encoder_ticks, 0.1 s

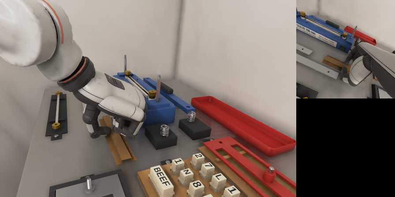R joints 24 -20 134 17 38 -28, 490 -91 5, 8 23 -97, 94 -34 0, 6, tips 24 46 155, 26 81 157, 9 64 90, -14 60 80, -31 59 72. Torso joints 326. Base. Camera 270 -430 266, 64 67 -38, 73 -68 5
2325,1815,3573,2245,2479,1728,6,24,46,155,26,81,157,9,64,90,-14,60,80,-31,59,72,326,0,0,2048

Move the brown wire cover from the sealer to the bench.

2324,1815,3574,2243,2477,1730,0,24,52,153,27,76,155,9,64,90,-14,60,80,-30,59,73,326,0,0,2048
